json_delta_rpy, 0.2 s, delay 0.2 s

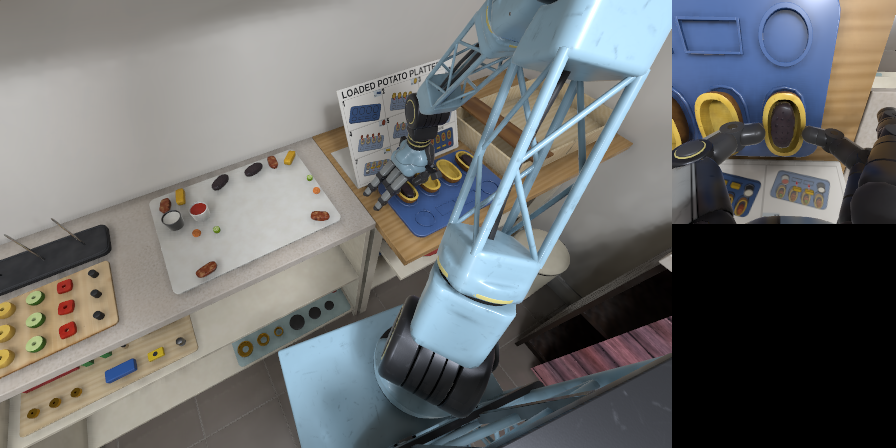R 531 -246 43, 0 -1 -100, -11 99 -1, 45, tips 0 -35 158, 30 120 161, 0 33 160, -30 120 161. Camera 8 178 761, 54 -20 -82, -35 -94 0

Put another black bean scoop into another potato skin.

{"arm": {"position": {"x": 0.8, "y": 10.1, "z": 17.5}, "rotation": {"roll": 0.1, "pitch": -0.1, "yaw": -4.1}, "ring": {"ring_x": 0.0, "ring_y": 0.7, "ring_z": -1.0}}}
